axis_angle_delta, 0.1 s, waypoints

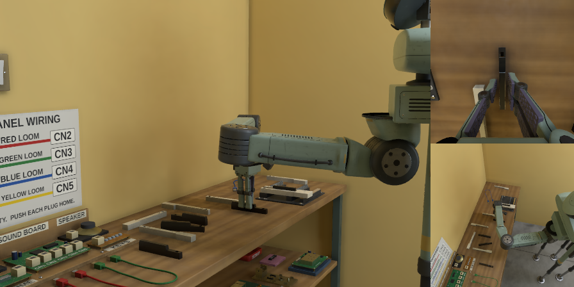R 629 -306 32, 1 0 -100, 30 95 0, 21. Base. Camera 316 1278 440, 25 -96 -14, -97 -26 0

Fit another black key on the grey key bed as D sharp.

position: 0.0 0.0 -0.3; rotation: -0.12 0.54 0.83 0.7
